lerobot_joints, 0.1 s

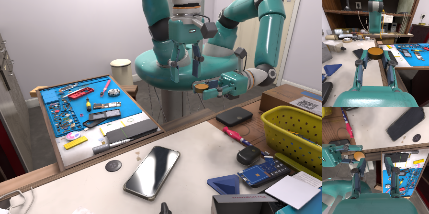R joints 13 19 93 -22 65 0, 472 -366 202, 0 0 -100, -8 -100 0, 52. L joints -27 76 79 101 63 28, 472 -308 137, -9 -100 0, -100 9 0, 37. Torso joints 456. Camera 904 -680 399, -77 42 -48, 50 86 -5
{"right_j1.pos": 12.9, "right_j2.pos": 19.1, "right_j3.pos": 92.7, "right_j4.pos": -21.8, "right_j5.pos": 65.0, "right_j6.pos": 0.3, "right_grip.pos": 54, "left_j1.pos": -26.8, "left_j2.pos": 76.2, "left_j3.pos": 79.2, "left_j4.pos": 100.9, "left_j5.pos": 63.1, "left_j6.pos": 27.6, "left_grip.pos": 38, "t1.pos": 455.6}

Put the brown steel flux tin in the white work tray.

{"right_j1.pos": 8.4, "right_j2.pos": 19.8, "right_j3.pos": 97.7, "right_j4.pos": -22.9, "right_j5.pos": 61.4, "right_j6.pos": 7.4, "right_grip.pos": 54, "left_j1.pos": -26.8, "left_j2.pos": 76.2, "left_j3.pos": 79.2, "left_j4.pos": 100.9, "left_j5.pos": 63.0, "left_j6.pos": 27.6, "left_grip.pos": 0, "t1.pos": 455.6}
